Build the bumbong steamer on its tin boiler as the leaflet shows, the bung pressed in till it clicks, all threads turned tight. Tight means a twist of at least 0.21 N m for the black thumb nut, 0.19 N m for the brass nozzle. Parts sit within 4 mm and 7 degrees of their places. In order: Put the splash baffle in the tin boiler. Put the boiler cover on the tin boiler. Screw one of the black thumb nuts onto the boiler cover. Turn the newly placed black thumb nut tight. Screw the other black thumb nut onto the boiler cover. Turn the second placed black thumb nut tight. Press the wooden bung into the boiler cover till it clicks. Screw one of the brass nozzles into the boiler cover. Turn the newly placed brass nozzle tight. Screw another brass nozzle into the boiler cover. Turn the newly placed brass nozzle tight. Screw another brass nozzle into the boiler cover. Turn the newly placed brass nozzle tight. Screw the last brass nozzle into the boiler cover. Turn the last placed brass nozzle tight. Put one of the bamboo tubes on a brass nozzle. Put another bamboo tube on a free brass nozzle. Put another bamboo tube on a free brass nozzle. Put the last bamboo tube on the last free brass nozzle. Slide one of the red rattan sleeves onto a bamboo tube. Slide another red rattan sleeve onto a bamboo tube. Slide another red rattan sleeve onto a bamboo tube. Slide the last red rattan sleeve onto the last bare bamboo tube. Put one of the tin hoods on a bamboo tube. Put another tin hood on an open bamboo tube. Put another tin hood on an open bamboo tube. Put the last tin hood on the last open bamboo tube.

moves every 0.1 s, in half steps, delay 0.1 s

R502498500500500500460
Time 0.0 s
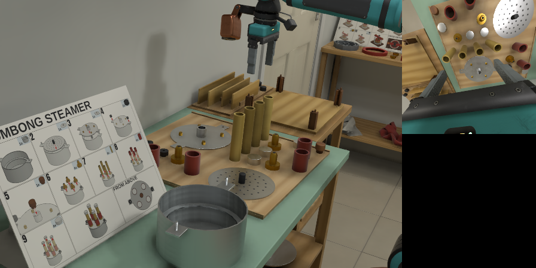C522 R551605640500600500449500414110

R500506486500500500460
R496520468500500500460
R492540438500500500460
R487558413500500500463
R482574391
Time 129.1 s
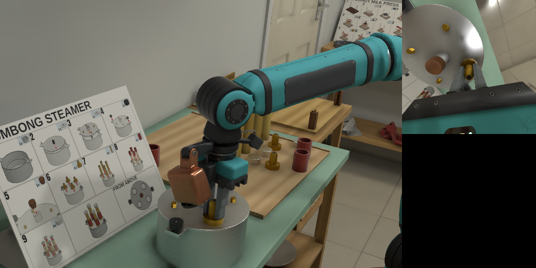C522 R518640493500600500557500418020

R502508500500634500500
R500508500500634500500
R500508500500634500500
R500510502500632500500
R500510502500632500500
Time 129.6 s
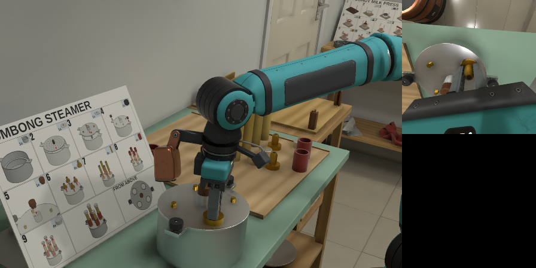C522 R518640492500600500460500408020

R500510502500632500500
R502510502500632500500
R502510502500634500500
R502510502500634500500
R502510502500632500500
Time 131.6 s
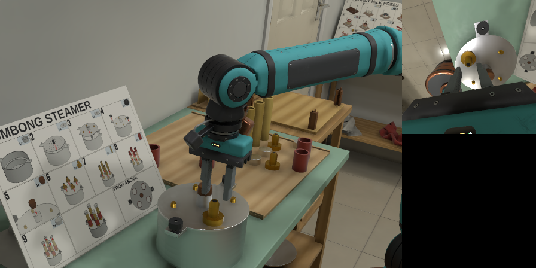C522 R519628497500600500409500541035

R553504632500434500500
R558514644500420500500
R561518648500412502500
R561520650500404502500
R561520650500398502500
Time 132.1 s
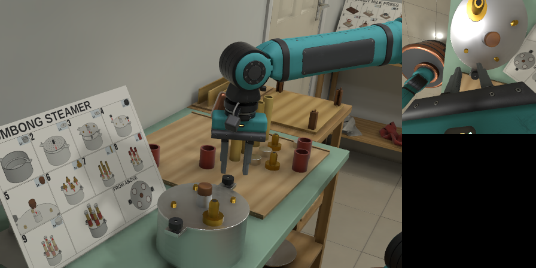C522 R531630526500600499401500487035

R559520648502396500500
R558520644502396500500
R556520642502396502500
R556520644502398502500
R559520646502400502500
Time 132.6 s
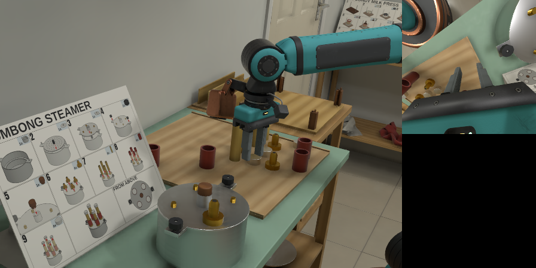C522 R544635558500600499440499420035

R559520648502402500500
R559522648502406500500
R559522646502414500500
R555524636502426502500
R550528623502440502500
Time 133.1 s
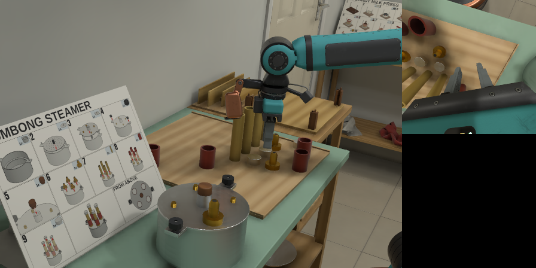C522 R557641590500600499507499400035

R538536598502456500500
R529544573502470500500
R515546542502484500500
R508542519
R503526506
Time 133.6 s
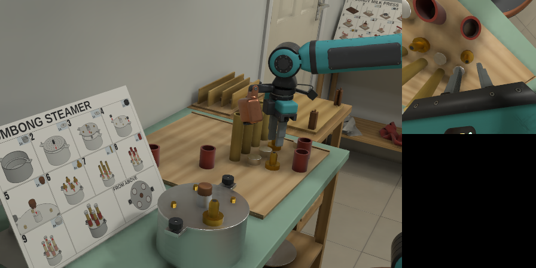C522 R564649608500600499535499406035

hold
hold
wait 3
R500498498
hold
hold
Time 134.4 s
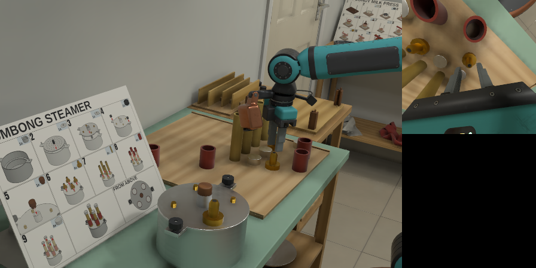C522 R563652608500600500534500406035

hold
R502512498
R502526498
R502536498
R502536498
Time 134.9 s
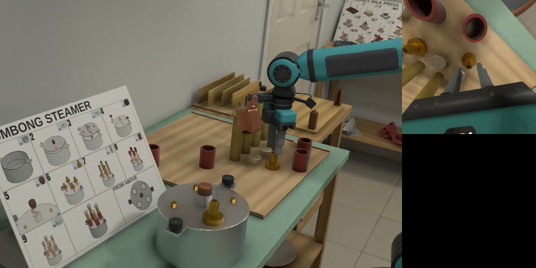C522 R563656608500600500534500406035

R502526498
R502518500
R502510500
R502506500500500500465
hold
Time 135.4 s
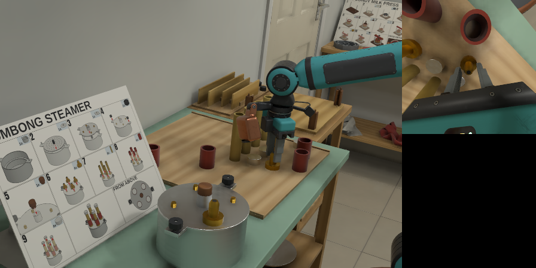C522 R563660608500600500534500406032

hold
hold
R500494498
R497476494500494500500
R492452485500486500500
R477432459500468500500
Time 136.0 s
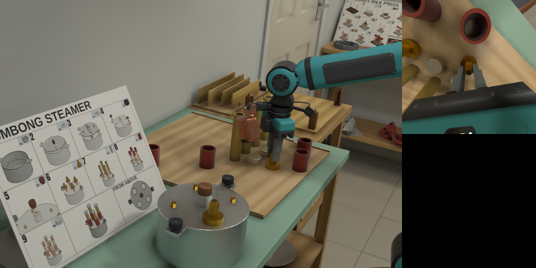C522 R563659607500600500536500407020

R457422427500452500500
R439424397500430500500
R427428380500414500500
R424432372498400500500
R421434371498392498500
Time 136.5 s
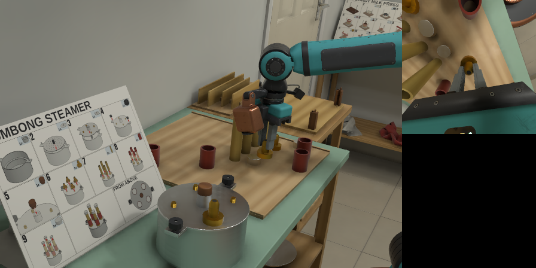C522 R551643589500600501574501433020

R421434371498384498500
R422434373498378500500
R422438373498376500500
R422442373498374500500
R421448369500376500500
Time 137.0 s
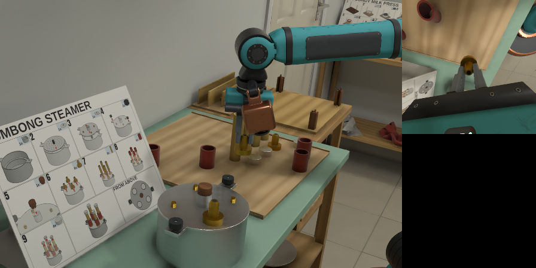C522 R534629561500600501599500517020

R419456367498376500500
R418464363498378500500
R416474363498382500500
R416484361500388500500
R417494365500398500500
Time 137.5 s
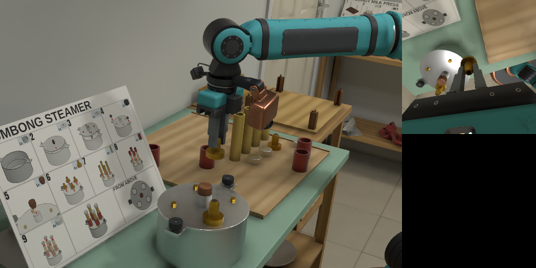C522 R515621531500600500545500590020

R424510374500414500500
R434524389498430500500
R451538415498448500500
R467548442498462502500
R484548470498478502500
